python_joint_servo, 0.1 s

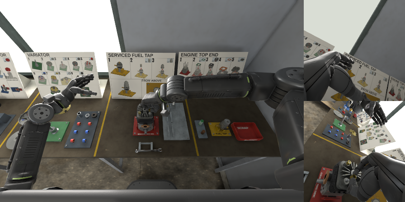R joints 85 35 -102 116 64 -44 26, 432 11 203, 0 -1 -100, 42 91 -1, 1, tips 14 29 90, 15 47 92, 6 38 53, -9 35 47, -18 35 43. L joints -7 34 14 116 85 -37 31, 504 255 299, 38 -90 -22, -92 -35 -17, 81, tips 13 10 103, 18 -89 104, 3 -89 105, -11 -90 102, -24 -88 86. Torso joints 815. Base. Head 0 53. Camera 128 1 677, 60 0 -80, 0 -100 0
right.servo_j([1.480, 0.604, -1.780, 2.026, 1.116, -0.772, 0.448])
right.gripper.move(0.001)
right.move_thumb(0.014, 0.029, 0.090)
right.move_index(0.015, 0.047, 0.092)
right.move_middle(0.006, 0.038, 0.053)
right.move_ring(-0.009, 0.035, 0.047)
right.move_little(-0.018, 0.035, 0.043)
left.servo_j([-0.119, 0.587, 0.239, 2.032, 1.479, -0.648, 0.549])
left.gripper.move(0.081)
left.move_thumb(0.013, 0.010, 0.103)
left.move_index(0.018, -0.089, 0.104)
left.move_middle(0.003, -0.089, 0.105)
left.move_ring(-0.011, -0.090, 0.102)
left.move_little(-0.024, -0.088, 0.086)
torso.move(0.815)
base.move(0.000, 0.000, 0.000)
head.move(-0.001, 0.921)

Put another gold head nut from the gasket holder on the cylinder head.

right.servo_j([1.474, 0.604, -1.781, 2.024, 1.110, -0.767, 0.449])
right.gripper.move(0.000)
right.move_thumb(0.015, 0.035, 0.088)
right.move_index(0.016, 0.040, 0.088)
right.move_ring(-0.009, 0.036, 0.047)
right.move_little(-0.018, 0.034, 0.043)
